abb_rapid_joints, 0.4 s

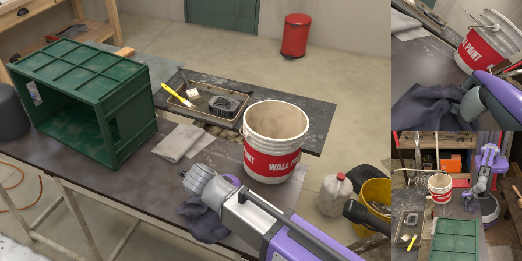R joints 18 91 94 -37 -92 91, 574 -286 16, 0 0 -100, -34 -94 0, 0, tips 16 36 121, 22 49 119, 4 45 122, -12 48 119, -28 50 106. Torso joints 590. Camera 343 299 856, 36 -66 -66, -89 -44 -4
MoveAbsJ [17.8,90.7,93.8,-37.2,-91.6,91.3], vmax, fine, tool0;
g_MoveTo 0.0;
Set_thumb [16.1,35.6,120.8];
Set_index [21.7,49.0,119.3];
Set_middle [4.0,45.1,122.0];
Set_ring [-12.4,47.7,119.4];
Set_little [-27.8,50.2,106.2];
Set_torso [589.8];

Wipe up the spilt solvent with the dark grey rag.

MoveAbsJ [17.8,90.6,95.0,-37.1,-91.7,91.4], vmax, fine, tool0;
Set_thumb [19.0,65.0,105.7];
Set_index [19.2,32.7,111.4];
Set_middle [5.3,38.7,118.0];
Set_little [-27.7,50.1,106.3];
